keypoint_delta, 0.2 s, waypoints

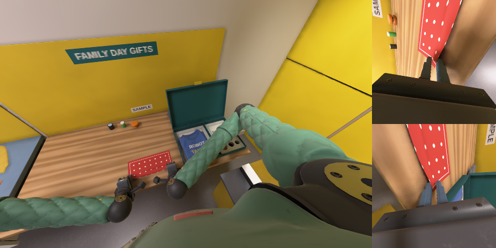R -85 703 299, -24 65 72, -21 -76 61, 13. L -301 703 226, -24 64 73, 21 76 -61, 14. Base. Head -18 48. Camera 724, 0 75 67, 100 0 0

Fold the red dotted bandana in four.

R501497499501505496498495504 L500497499501501499501501499 B500500500
